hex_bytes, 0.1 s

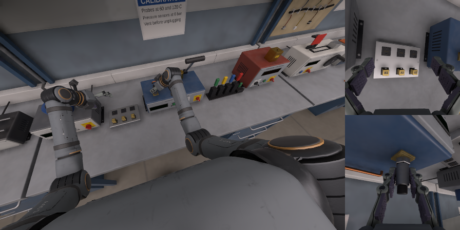R -116 538 528, -51 78 36, -57 1 -82, 25. L -388 510 407, 15 82 56, 84 -40 37, 106. Camera 698, 0 85 53, 100 0 0

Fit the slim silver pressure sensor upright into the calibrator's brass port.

8027FC806800800800FFF800800800800800800000
